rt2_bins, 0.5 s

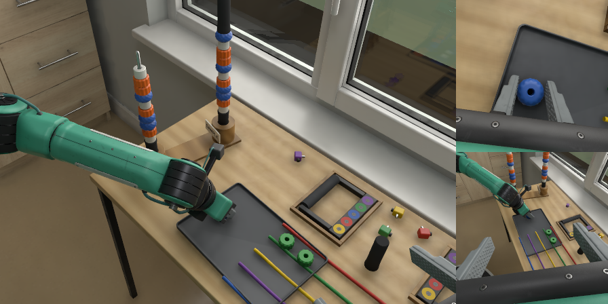R 434 -220 393, 43 79 -44, 90 -40 16, 110. L 620 149 26, 52 0 -85, -1 -100 0, 37. Base. Camera 160 -249 817, 54 45 -71, 65 -76 1

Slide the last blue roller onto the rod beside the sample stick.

0 128 128 128 128 128 128 0 128 129 141 128 128 128 193 128 128 128
